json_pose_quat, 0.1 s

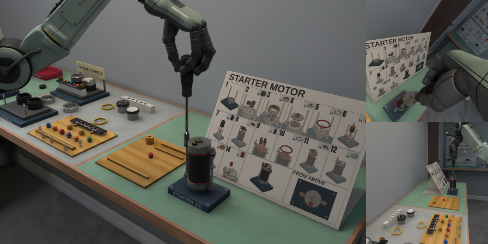R 673 146 331, 0 -1 -100, 98 -21 0, 26, tips 17 41 148, 27 83 150, 6 90 150, -16 63 143. Base. Camera 764 -689 580, -10 90 -42, 99 11 -1
{"arm": {"position": [0.673, 0.146, 0.331], "rotation": [0.002, 0.779, 0.627, -0.002], "gripper": 0.026, "thumb": [0.017, 0.041, 0.148], "index": [0.027, 0.083, 0.150], "middle": [0.006, 0.090, 0.150], "ring": [-0.016, 0.063, 0.143]}, "base": [0.000, 0.000, 0.000]}

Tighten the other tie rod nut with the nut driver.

{"arm": {"position": [0.669, 0.143, 0.330], "rotation": [-0.001, 0.645, 0.764, 0.001], "index": [0.027, 0.082, 0.151]}}
